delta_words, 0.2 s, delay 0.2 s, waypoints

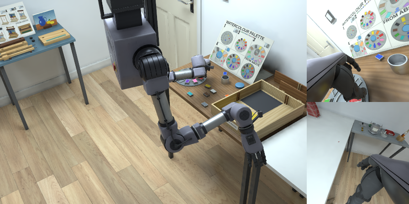R 371 1178 1103, 18 94 29, 25 24 -94, 96, tips 15 -12 123, 26 105 124, 5 106 125, -16 106 122, -40 102 103. L 242 1245 1889, 10 97 21, -33 23 -92, 30, tips 15 -15 124, 23 -77 126, 5 -43 74, -11 -40 66, -27 -37 59. Base. Camera 1307, -5 61 79, 100 8 0

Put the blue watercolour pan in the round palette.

R up 1t500500500i500500500m500500500r500500500l500500500 L right 31 away 11 tipaway 5 cw 16 tipleft 5 open 1t500501500i500500500m500500500r500500500l500500500 B500500500
